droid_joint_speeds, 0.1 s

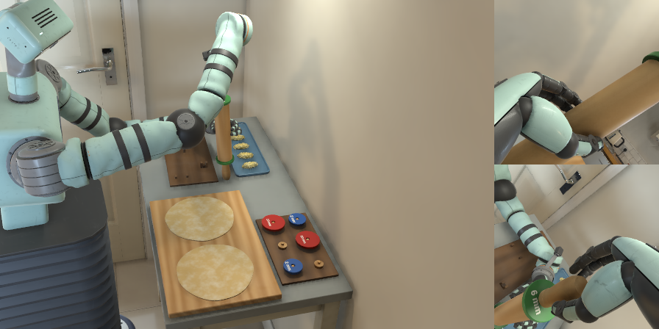R joints 100 21 -35 58 130 -112 -1, 527 58 352, 8 3 -100, -11 99 2, 38, tips 13 14 105, 18 65 105, 3 64 105. L joints 40 18 -5 69 144 -77 32, 547 69 179, -42 -87 26, -91 42 -7, 39, tips 14 -13 105, 18 -64 105, 3 -64 106. Torso joints 260. Base. Camera 140 -1233 979, 29 78 -56, 94 -33 3

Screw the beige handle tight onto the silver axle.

[0.58, -0.51, 0.06, -1.57, 0.88, -1.28, -1.10, 0.52, 0.000, 0.000, 0.000, 0.000, 0.000, 0.000, 0.000, 0.000, 0.000, 0.00, 0.00, 0.00, 0.01, 0.00, 0.00, 0.00, 0.70, 0.000, 0.000, 0.000, 0.000, 0.000, 0.000, 0.000, 0.000, 0.000, 0.000, 0.000, 0.000, 0.00]
